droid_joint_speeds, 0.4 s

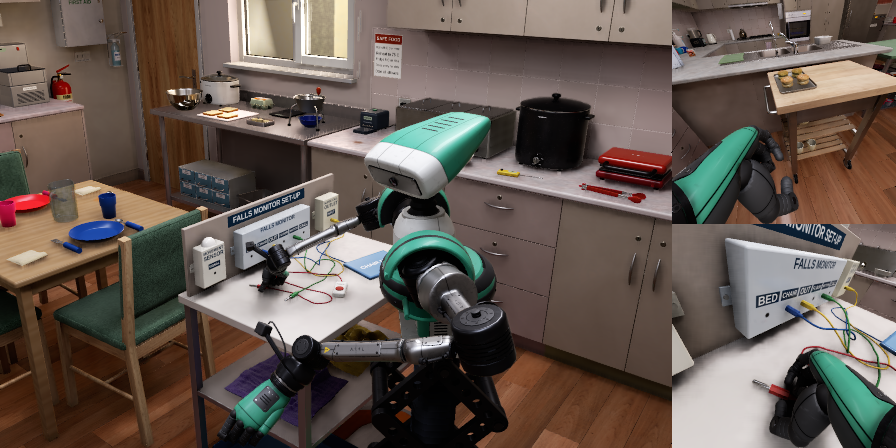R joints 40 65 -58 94 -156 83 -35, 494 -482 3, 41 -8 -91, -19 -98 0, 13, tips 17 28 107, 18 67 108, 6 44 74, -10 40 66, -21 39 59. L joints 68 109 -81 133 38 -50 120, 418 436 165, 44 -26 -86, -50 -86 0, 13, tips 17 -27 107, 17 -67 108, 7 -44 74, -10 -41 66, -21 -39 60. Torso joints 292. Base. Camera 193 1443 998, 3 -93 -37, -100 -3 1

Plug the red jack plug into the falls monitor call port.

[-0.02, -0.04, -0.02, -0.06, -0.03, -0.05, 0.02, 0.94, 0.000, 0.013, -0.001, -0.002, -0.013, -0.001, 0.000, 0.000, 0.000, 0.000, 0.000, 0.000, 0.000, 0.000, 0.000, 0.00, -0.01, 0.00, 0.00, 0.00, -0.01, 0.00, 0.87, 0.000, 0.000, 0.000, 0.000, 0.000, 0.000, 0.000, 0.000, 0.000, 0.000, 0.000, 0.000, 0.000, 0.000, 0.000, 0.000, 0.000, 0.000, 0.000]
